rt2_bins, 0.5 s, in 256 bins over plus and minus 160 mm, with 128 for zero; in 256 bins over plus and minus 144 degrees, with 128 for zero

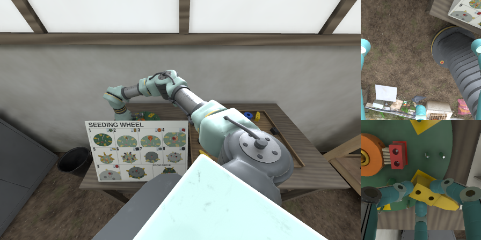R 615 -222 876, 1 1 -100, -19 98 0, 27, tips 0 -20 146, 20 12 146, -18 10 147. L 496 190 1209, 0 0 -100, 0 -100 0, 142, tips 0 82 147, 71 -41 147, -71 -41 147. Base. Head -50 46. Camera 79 -62 1441, 44 -53 -72, -77 -64 0

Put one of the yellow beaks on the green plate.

0 128 128 122 128 128 128 235 128 128 128 128 128 128 128 128 128 128 128 128 128 128 128 0 128 128 128 128 128 128 128 128 128 128 128 128 128 128
